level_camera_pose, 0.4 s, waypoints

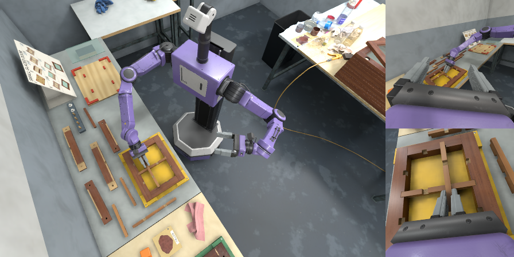R -241 1143 345, 38 71 -60, -83 -2 -55, 13. L 146 835 359, -98 7 16, 18 30 94, 94. Base. Camera 1179, 3 89 46, 100 -3 0
R440786336538571440417498445013 L537709340402507516518530594094 B500500500

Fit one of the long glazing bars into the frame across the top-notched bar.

R437788335537572441415500447000
